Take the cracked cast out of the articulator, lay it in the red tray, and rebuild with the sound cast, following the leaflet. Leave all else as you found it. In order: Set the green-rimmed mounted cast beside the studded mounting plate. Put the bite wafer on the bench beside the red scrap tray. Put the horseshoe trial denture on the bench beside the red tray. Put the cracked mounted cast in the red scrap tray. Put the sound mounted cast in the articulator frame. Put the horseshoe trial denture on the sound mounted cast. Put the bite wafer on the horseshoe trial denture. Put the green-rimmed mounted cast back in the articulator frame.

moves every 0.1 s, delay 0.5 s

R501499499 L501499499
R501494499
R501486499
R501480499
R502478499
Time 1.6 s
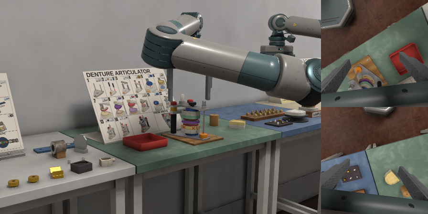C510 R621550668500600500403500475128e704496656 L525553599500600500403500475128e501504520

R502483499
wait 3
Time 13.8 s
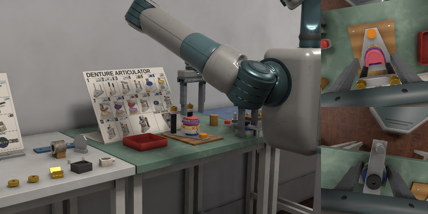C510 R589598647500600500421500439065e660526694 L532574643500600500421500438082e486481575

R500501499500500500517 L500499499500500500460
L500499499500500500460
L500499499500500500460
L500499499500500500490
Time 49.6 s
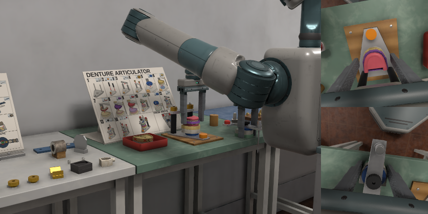C510 R589598647500600500420500439065e660531694 L532583642500600500421500439082e483490578

R496450498 L483453485e492480474
R490445497 L469463474e481487463
R474449495 L456482464e471497454
R458459494 L449497459e467506451
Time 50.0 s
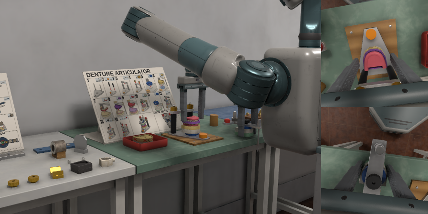C510 R589596647500600500420500439065e660530694 L532579642500600500421500439082e483488577

R444474492 L446508456e466512449
R437485492 L445512456e468515448
R434491492 L447512457e471516448
R434493492 L450512459e475517449
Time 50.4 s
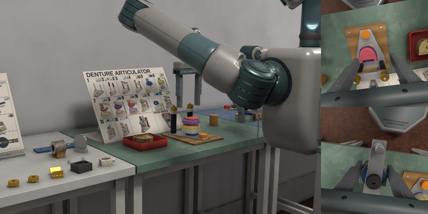C510 R587580647500600500420499439065e658521693 L526564637500600500421500439082e481480569

R434494492501499501500 L456512463e480517456
R436495492 L462513469e484516463
R442497493 L473513477
R451500495 L483513485
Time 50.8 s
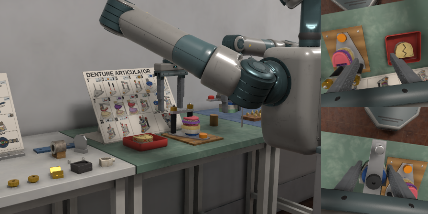C510 R569572645501600499420500439065e641514692 L507567623500600500421500439082e470483551

R464504496 L493509492
R476507498
R488507499
R495505500 L501499500500499500500
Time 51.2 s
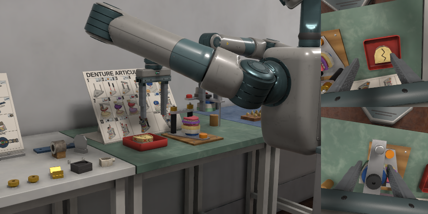C510 R546570642501600500421501439065e620512687 L492571611500600500421501439082e462488534

hold
R501499500
hold
hold
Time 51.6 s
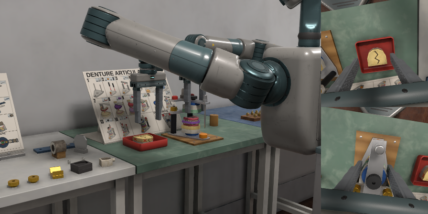C510 R534572641501600500421501439065e608513682 L489574608500600500421500439082e460491530

hold
hold
R503498501 L503498500
L504498501
hold
